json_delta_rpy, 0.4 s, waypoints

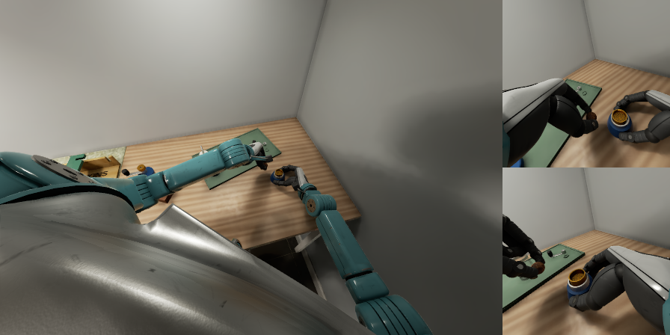R 490 127 24, 0 82 -58, 100 0 0, 49, tips 16 12 125, 22 74 126, 4 79 125. L 467 193 88, 19 -37 -91, -89 -46 0, 8, tips 15 -30 124, 16 -61 125, 7 -44 63. Base. Head 30 54. Camera 99 37 606, 51 30 -81, 51 -86 0

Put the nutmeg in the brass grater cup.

{"right": {"position": {"x": -0.3, "y": -0.1, "z": -0.2}, "rotation": {"roll": 0.0, "pitch": -0.1, "yaw": 0.0}, "grip": 0.36, "thumb": {"thumb_x": 0.4, "thumb_y": 21.1, "thumb_z": -3.0}, "index": {"index_x": -1.4, "index_y": -14.2, "index_z": -3.1}, "middle": {"middle_x": -0.5, "middle_y": -6.8, "middle_z": -1.3}}, "left": {"position": {"x": 19.4, "y": -54.9, "z": -12.6}, "rotation": {"roll": -0.2, "pitch": -0.3, "yaw": -7.3}, "grip": 0.00, "thumb": {"thumb_x": 0.8, "thumb_y": -10.2, "thumb_z": -2.5}, "index": {"index_x": 1.7, "index_y": 9.5, "index_z": -2.9}, "middle": {"middle_x": -0.1, "middle_y": 0.0, "middle_z": -0.1}}, "base": {"forward": -0.1, "left": 0.0, "turn_left": 0.0}, "head": {"pan": -0.1, "tilt": 0.0}}
